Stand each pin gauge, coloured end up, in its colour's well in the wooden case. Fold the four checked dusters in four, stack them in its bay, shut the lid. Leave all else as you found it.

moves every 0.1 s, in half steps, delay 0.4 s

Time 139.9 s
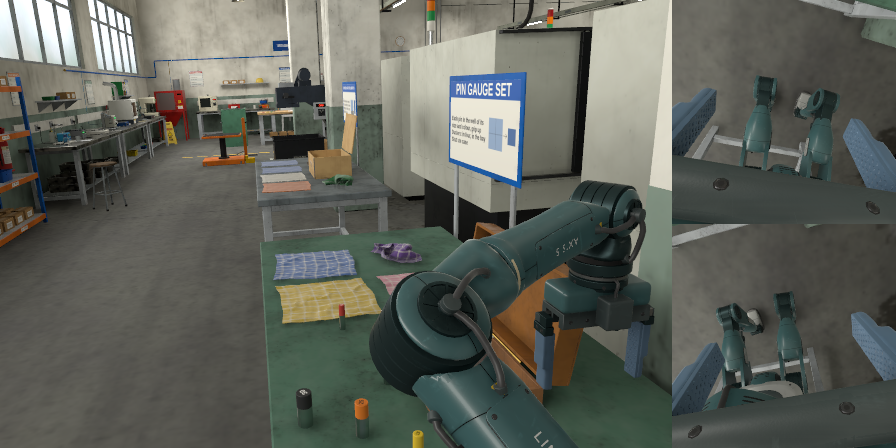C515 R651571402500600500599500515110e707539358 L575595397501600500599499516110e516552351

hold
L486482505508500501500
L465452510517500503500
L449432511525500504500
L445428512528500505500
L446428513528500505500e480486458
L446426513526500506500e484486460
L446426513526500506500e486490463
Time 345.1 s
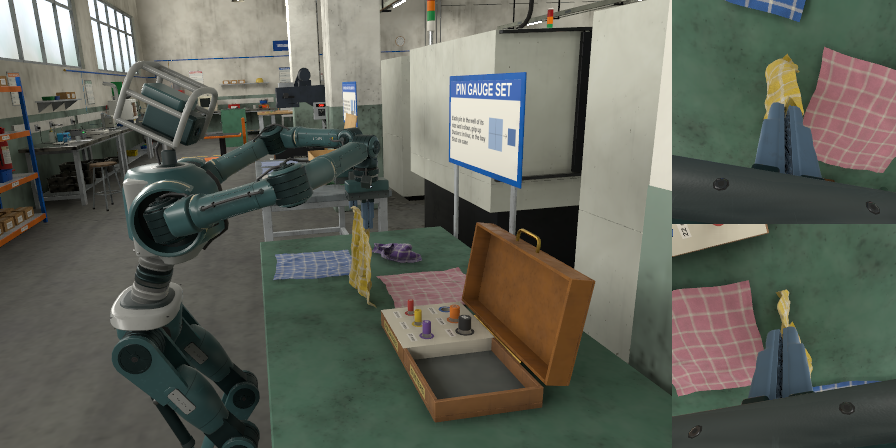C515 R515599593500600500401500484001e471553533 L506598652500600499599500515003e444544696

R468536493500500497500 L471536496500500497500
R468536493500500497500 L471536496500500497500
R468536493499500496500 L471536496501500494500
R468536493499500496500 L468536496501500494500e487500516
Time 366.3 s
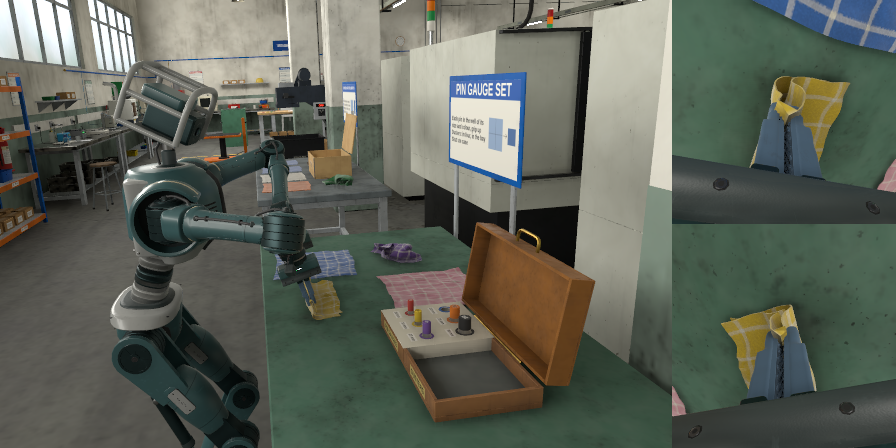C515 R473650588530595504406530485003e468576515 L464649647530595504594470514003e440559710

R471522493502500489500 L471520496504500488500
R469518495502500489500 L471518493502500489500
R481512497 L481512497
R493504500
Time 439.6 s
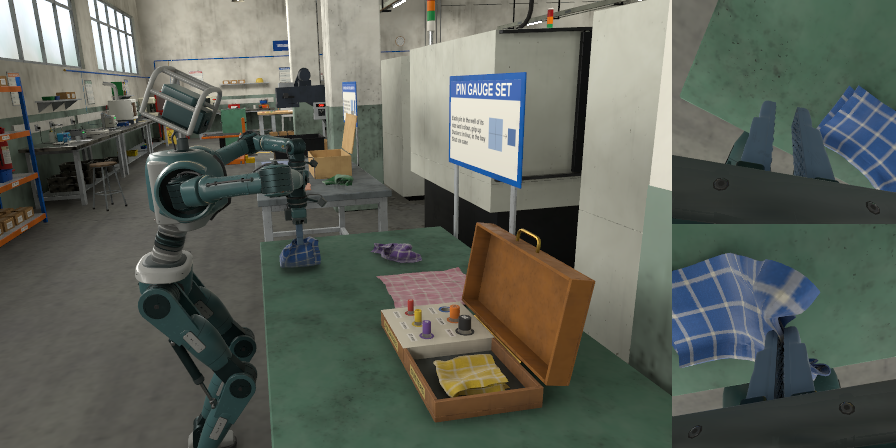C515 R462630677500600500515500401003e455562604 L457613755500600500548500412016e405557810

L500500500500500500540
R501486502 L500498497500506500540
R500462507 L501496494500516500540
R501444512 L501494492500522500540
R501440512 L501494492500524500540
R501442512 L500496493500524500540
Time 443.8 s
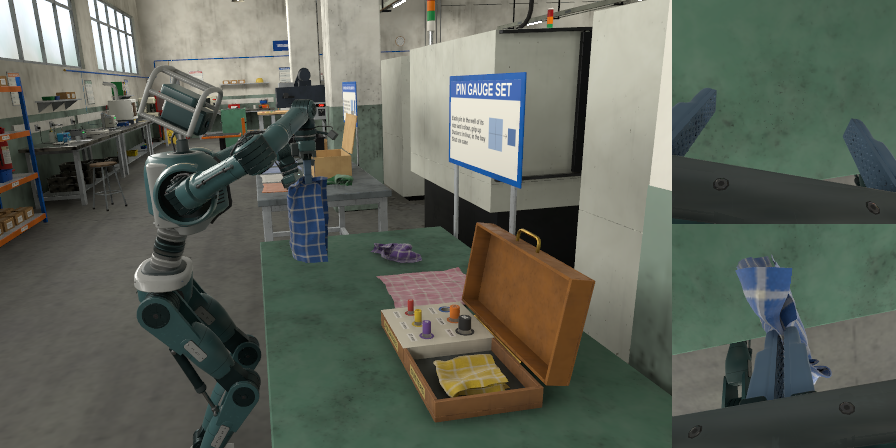C515 R475574644500600500515500401003e447542578 L464611730533594493481500402110e407559796

B504468500
B504466500
B504465501
B504464501
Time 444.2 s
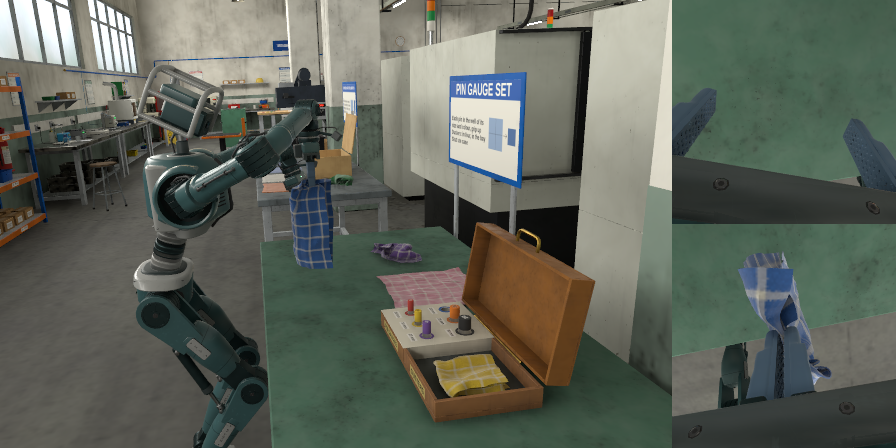C515 R478574633500600500515500401003e450542566 L468611719533594493481500402110e410559785

B504463501
B504462500
B504461500
B504461500
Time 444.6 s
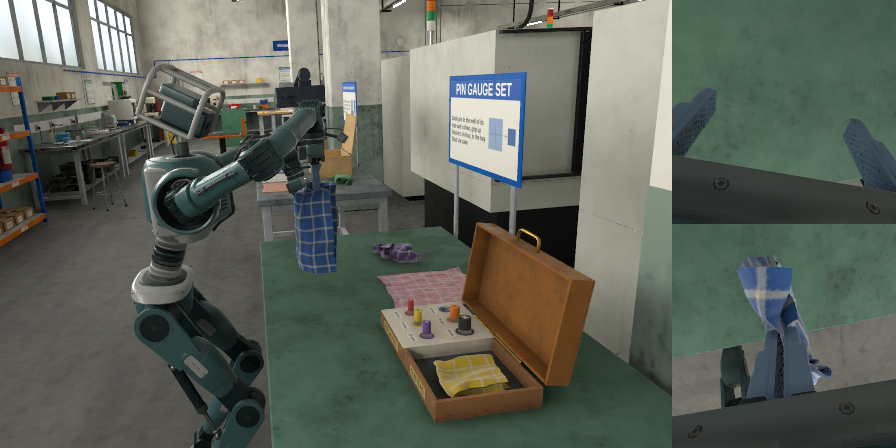C515 R483574617500600500515500401003e455542552 L472611703533594493481500402110e414559771

B504460501
B505459501
B505459501
B504459500
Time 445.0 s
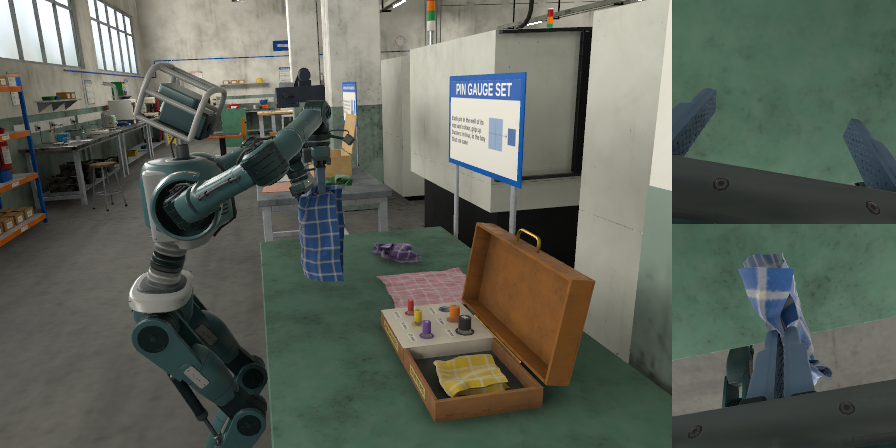C515 R487574603500600500515500401003e459542536 L476611689533594493481500402110e418559755

B504459500
B505458501
B505458501
B504459500
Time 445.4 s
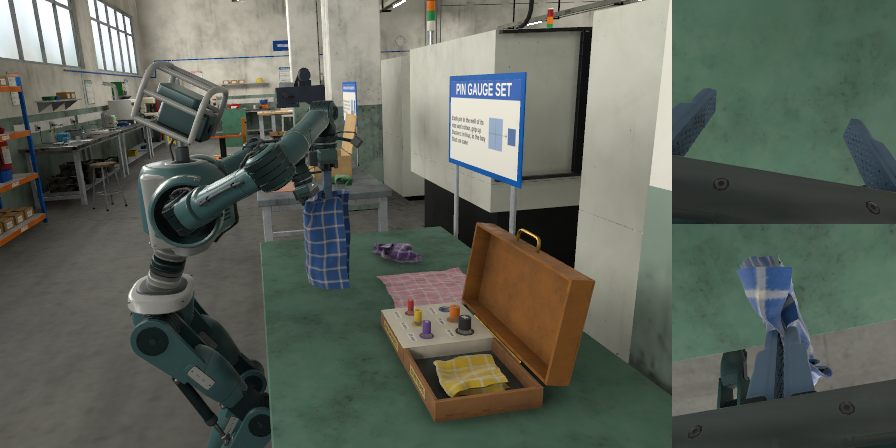C515 R492574585500600500516500401003e464542519 L481611671533594493481500402110e422559738

B504459500
B504460501
B505460501
B505461500
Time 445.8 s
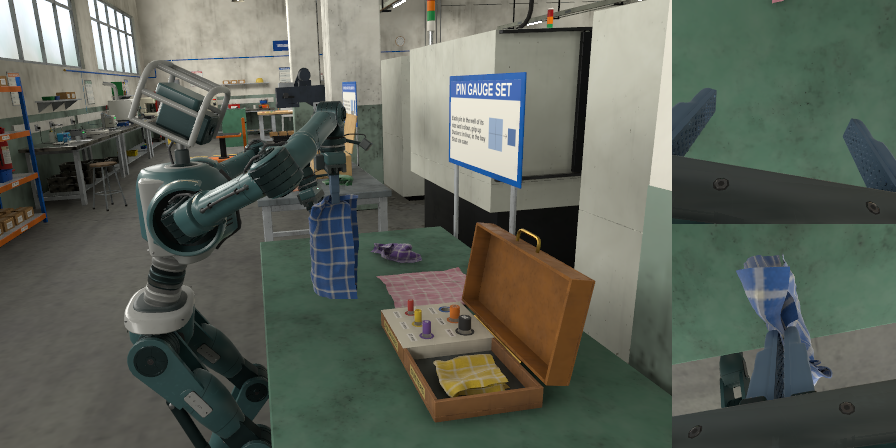C515 R497574568500600500516500401003e469542502 L486611654533594493481500402110e427559721

B504462500
B504463501
B504464501
B504465500
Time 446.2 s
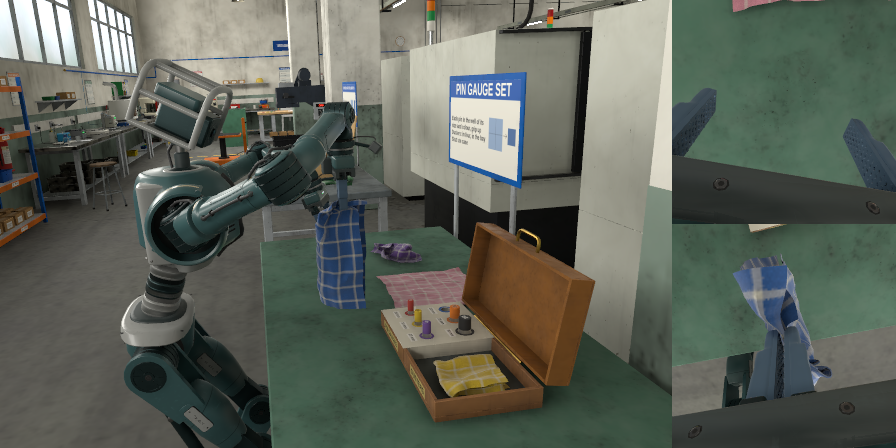C515 R501574554500600500516500401003e474542486 L490611640533594493482500402110e432559705

B503467500
B503468500
B503470501
B503471501
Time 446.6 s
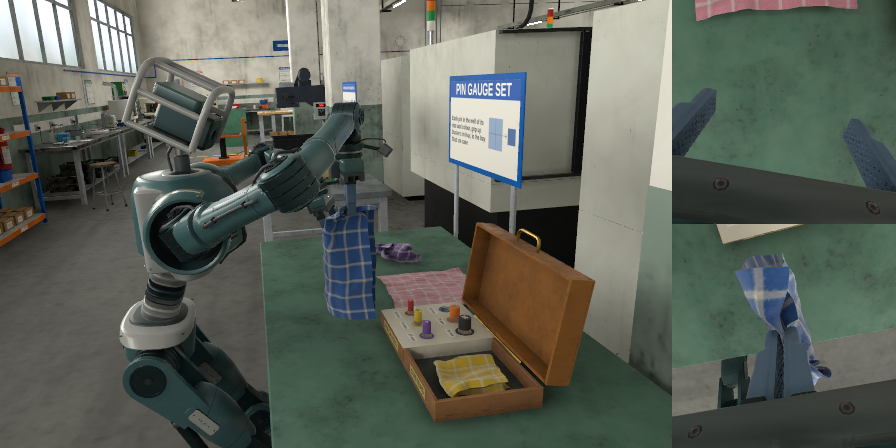C515 R506574539500600500516500401003e478542471 L494611625533594494482500402110e436559690

B503473500
B503474500
B503476500
B503478500
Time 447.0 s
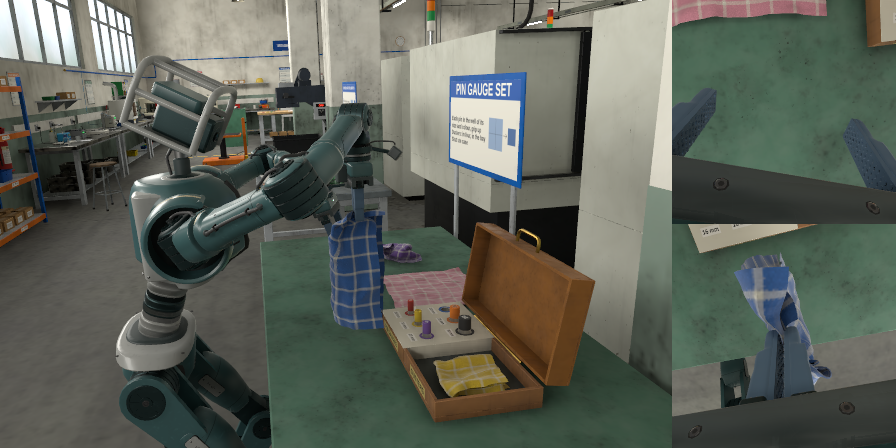C515 R509574526500600500516500401003e482542459 L498611612533594494482500402110e439559677

B502481500
B502483501
B501485501
B501487500
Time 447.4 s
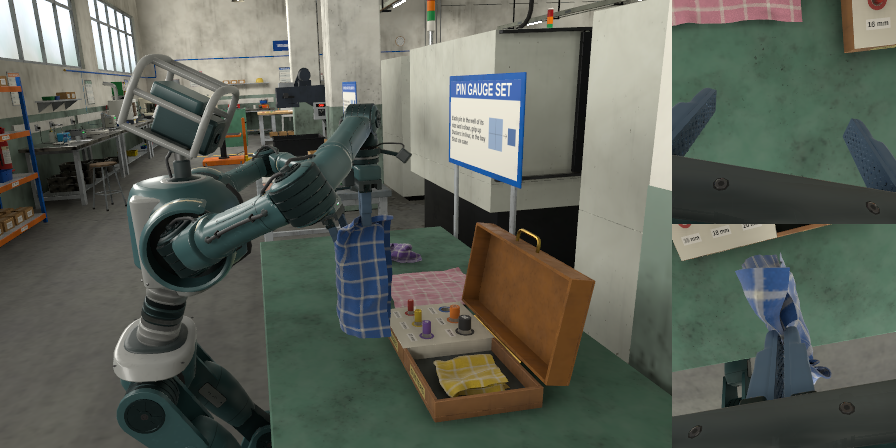C515 R513574514500600500516500401003e485542449 L501611600533594494482500402110e442559667

B501489500
B501491500
B501493500
B501496500
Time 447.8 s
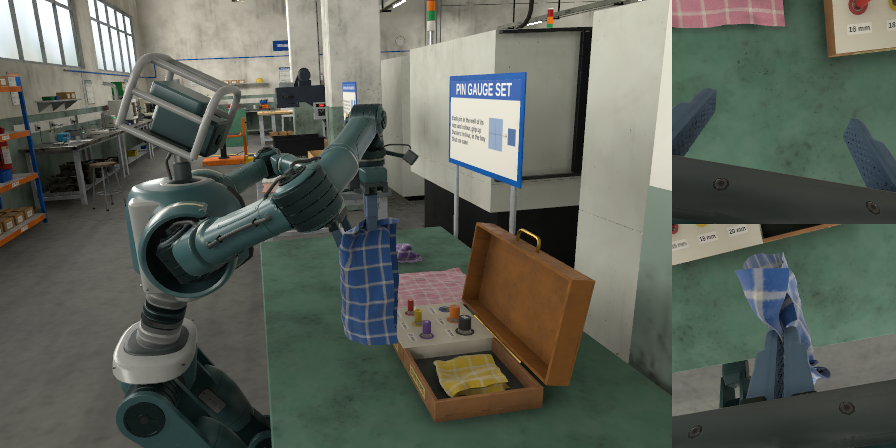C515 R514574509500600500516500401003e487542443 L502611595533594494482500402110e444559661

hold
hold
hold
hold
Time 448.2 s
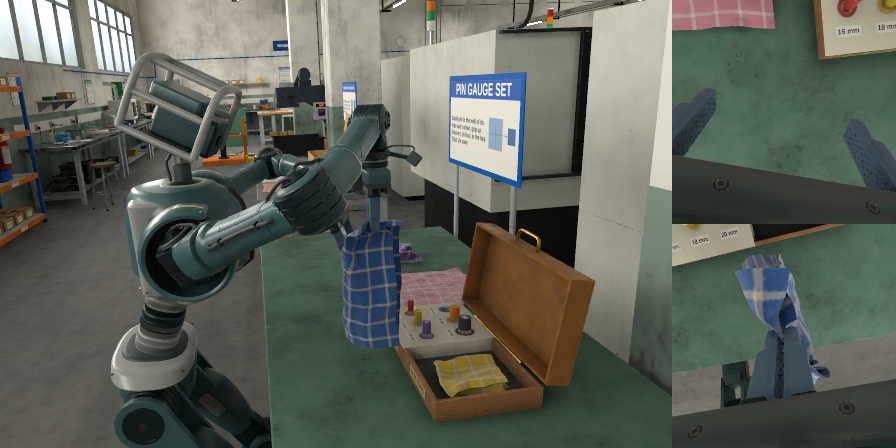C515 R515574505500600500516500401003e488542440 L504611591533594494482500402110e444559658

hold
R517502493e496494498 L497502478499504496500
R534504486e493490497 L494502453497508492500
R542504480500502500500e496494498 L493504441496510491500
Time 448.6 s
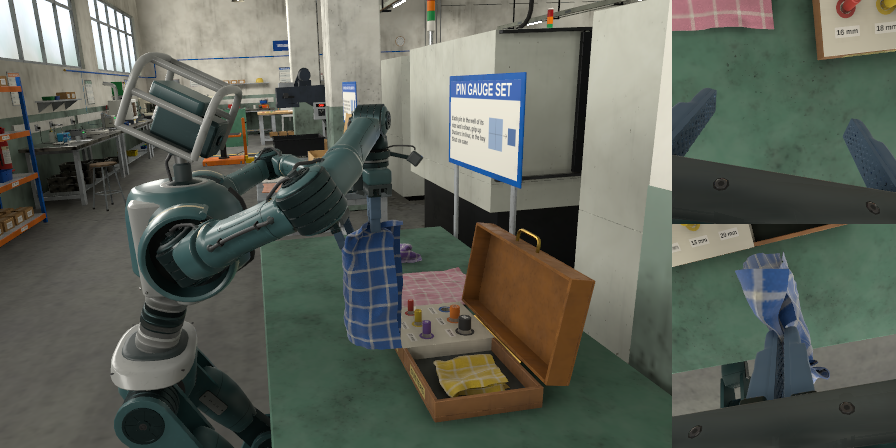C515 R515574505500600500516500401003e488542440 L504611591534594494482500402110e444559658

R541506481 L494504443496508491500
R541506481 L493504444496508491500
R541504481500502500500 L493502444497510492500
R542504483 L492504442499510491500
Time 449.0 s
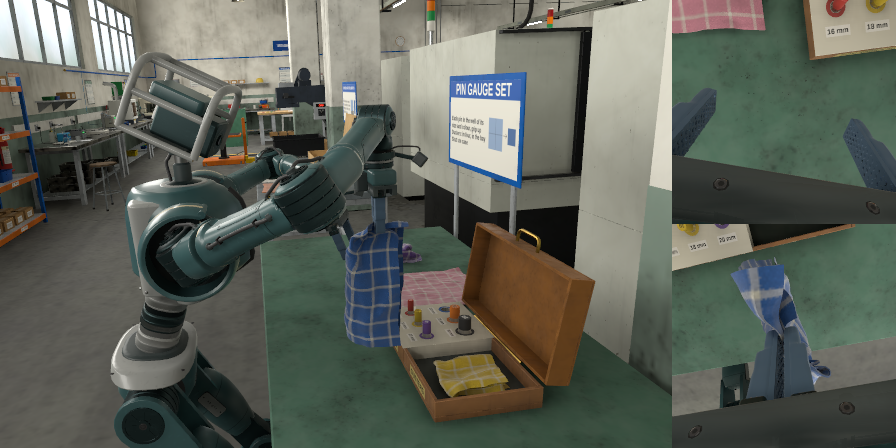C515 R520575503500600500516500401003e487541440 L503611585536593491478499402110e448558656

R542504483 L493504444498508490500
R541506481499502498500 L493504444496508491500
R541504481 L493502444496510491500
R542504483 L492502442496510491500
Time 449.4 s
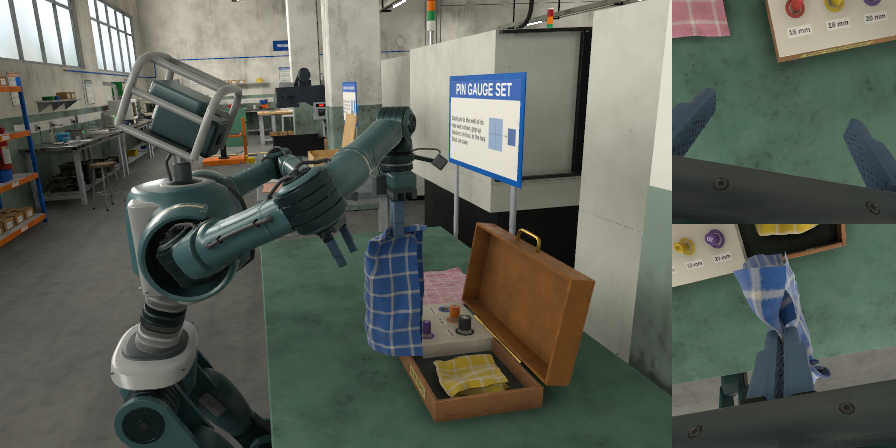C515 R528576499499600500515500401003e488542440 L501612573541590486472498404110e455558651

R542506483 L492502442496510491500e534496462
R541506481500502500500 L494504443496508491500e534494462
R541504481 L494504443496508491500
R539504482 L493504444497510492500
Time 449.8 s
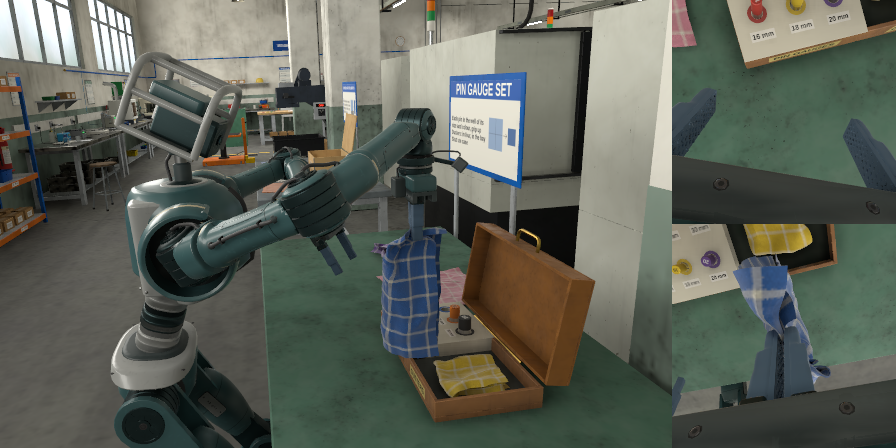C515 R537577495500600500514500401003e490544442 L499613561547586482466498406110e462558645

R540504484 L493502444497510492500
R541504481 L493502444498508490500
R541506481500502500500 L492502442498508490500
R541506481 L490504444496510491500
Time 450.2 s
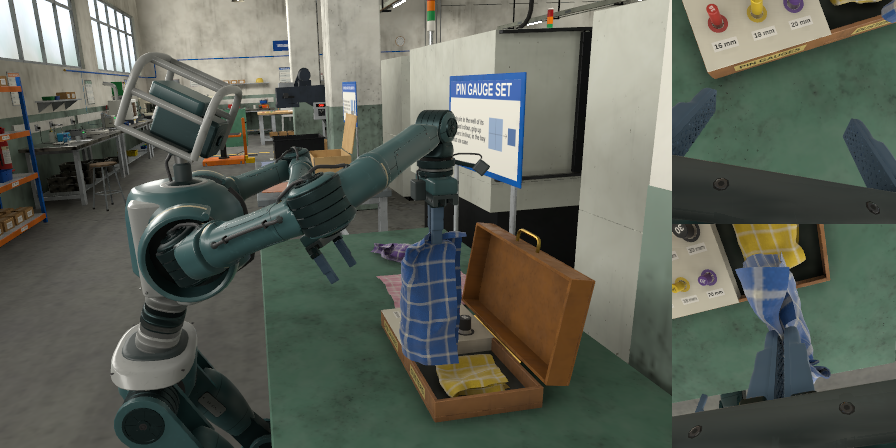C515 R546578491500600500513500401003e492545445 L497614549551583476460498408110e470557636

R542504483499502498500 L493502444496510491500
R542504483 L493502444496510491500
R537504484 L492502447497508492500
R524504488 L494502467
